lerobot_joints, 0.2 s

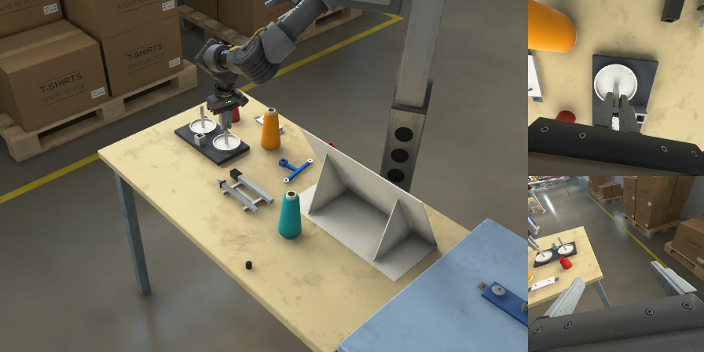R joints 6 61 -51 110 4 -5 -141, 461 -277 251, 69 58 -42, 67 -73 10, 110. L joints 41 36 -67 80 -70 -35 81, 451 300 97, 0 0 -100, 61 79 0, 11. Torso joints 940. Camera -158 1782 1211, 23 -73 -64, -95 -31 1
{"right_j1.pos": 5.7, "right_j2.pos": 61.0, "right_j3.pos": -51.2, "right_j4.pos": 110.5, "right_j5.pos": 3.6, "right_j6.pos": -4.7, "right_j7.pos": -141.1, "right_grip.pos": 100, "left_j1.pos": 40.6, "left_j2.pos": 36.4, "left_j3.pos": -67.4, "left_j4.pos": 79.6, "left_j5.pos": -70.2, "left_j6.pos": -34.8, "left_j7.pos": 81.4, "left_grip.pos": 10, "t1.pos": 940.4}

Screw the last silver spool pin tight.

{"right_j1.pos": 5.7, "right_j2.pos": 61.0, "right_j3.pos": -51.2, "right_j4.pos": 110.4, "right_j5.pos": 3.5, "right_j6.pos": -4.5, "right_j7.pos": -141.0, "right_grip.pos": 100, "left_j1.pos": 44.4, "left_j2.pos": 37.0, "left_j3.pos": -75.1, "left_j4.pos": 80.6, "left_j5.pos": -67.2, "left_j6.pos": -32.2, "left_j7.pos": 53.7, "left_grip.pos": 0, "t1.pos": 940.4}
